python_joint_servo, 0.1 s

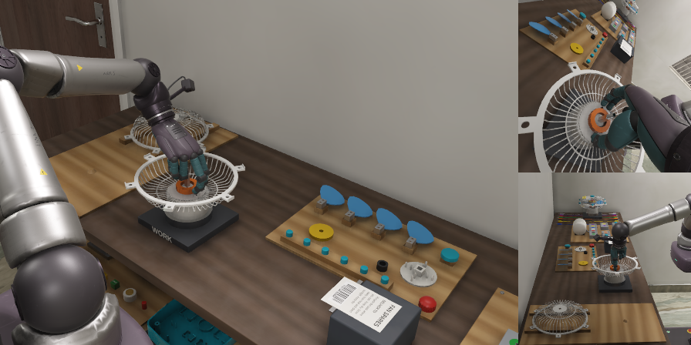R joints -72 55 -59 80 12 82 109, 490 212 112, -1 0 -100, -5 -100 0, 56, tips 15 11 124, 24 82 125, 7 82 126, -10 40 65, -21 39 59. Torso joints 636. Base. Camera -205 -542 751, 67 53 -52, 64 -77 3
arm.servo_j([-1.248, 0.968, -1.038, 1.390, 0.211, 1.435, 1.910])
arm.gripper.move(0.056)
arm.move_thumb(0.015, 0.011, 0.124)
arm.move_index(0.024, 0.082, 0.125)
arm.move_middle(0.007, 0.082, 0.126)
arm.move_ring(-0.010, 0.040, 0.065)
arm.move_little(-0.021, 0.039, 0.059)
torso.move(0.636)
base.move(0.000, 0.000, 0.000)

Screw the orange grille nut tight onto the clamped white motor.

arm.servo_j([-1.389, 0.818, -1.024, 1.646, 0.028, 0.996, 1.570])
arm.move_middle(0.007, 0.083, 0.126)
arm.move_ring(-0.010, 0.040, 0.066)
arm.move_little(-0.021, 0.039, 0.060)
